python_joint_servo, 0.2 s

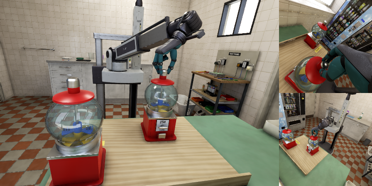R joints -26 105 209 -38 -112 94, 680 187 312, 0 0 -100, 16 -99 0, 24, tips 15 28 122, 24 66 123, 7 67 123, -7 29 64, -17 31 57. Torso joints 655. Base. Camera 1234 -17 401, -93 17 -32, 16 98 6
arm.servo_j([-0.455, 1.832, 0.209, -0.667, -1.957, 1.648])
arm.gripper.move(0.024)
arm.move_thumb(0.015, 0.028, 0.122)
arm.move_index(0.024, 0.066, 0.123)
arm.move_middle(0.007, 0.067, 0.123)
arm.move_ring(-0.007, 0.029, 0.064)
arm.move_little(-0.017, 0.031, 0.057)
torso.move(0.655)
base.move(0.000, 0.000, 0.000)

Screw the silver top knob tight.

arm.servo_j([-0.456, 1.833, 0.209, -0.668, -1.953, 1.640])
arm.gripper.move(0.009)
arm.move_thumb(0.017, 0.038, 0.119)
arm.move_index(0.023, 0.061, 0.123)
arm.move_middle(0.006, 0.061, 0.121)
arm.move_ring(-0.008, 0.029, 0.063)
arm.move_little(-0.017, 0.031, 0.058)
